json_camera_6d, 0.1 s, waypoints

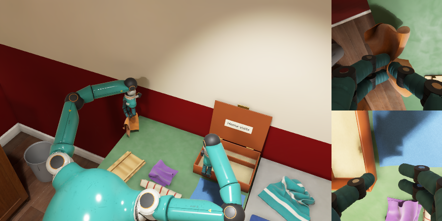R 210 280 1429, 7 63 77, -46 71 -54, 31, tips 0 -25 145, 12 23 146, -12 23 146. L -214 25 1744, -12 70 71, 67 58 -46, 0, tips 0 10 146, 12 -4 147, -12 -3 146. Base. Camera 1336, 0 -75 -66
{"right": {"position": [0.210, 0.280, 1.429], "rotation": [0.887, 0.313, -0.338, -0.455, 0.709, -0.539], "gripper": 0.031, "thumb": [0.000, -0.025, 0.145], "index": [0.012, 0.023, 0.146], "middle": [-0.012, 0.023, 0.146]}, "left": {"position": [-0.214, 0.025, 1.744], "rotation": [0.732, -0.420, 0.536, 0.671, 0.580, -0.462], "gripper": 0.000, "thumb": [0.000, 0.010, 0.146], "index": [0.012, -0.004, 0.147], "middle": [-0.012, -0.003, 0.146]}, "base": [0.000, 0.000, 0.000]}

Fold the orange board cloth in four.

{"right": {"position": [0.210, 0.280, 1.429], "rotation": [0.888, 0.313, -0.338, -0.455, 0.709, -0.539], "gripper": 0.031, "thumb": [0.000, -0.024, 0.146], "index": [0.012, 0.023, 0.146], "middle": [-0.012, 0.023, 0.146]}, "left": {"position": [-0.203, 0.032, 1.742], "rotation": [0.732, -0.420, 0.536, 0.671, 0.580, -0.462], "gripper": 0.000, "thumb": [0.000, -0.007, 0.137], "index": [0.012, 0.011, 0.140], "middle": [-0.012, 0.008, 0.140]}, "base": [0.000, 0.000, 0.000]}
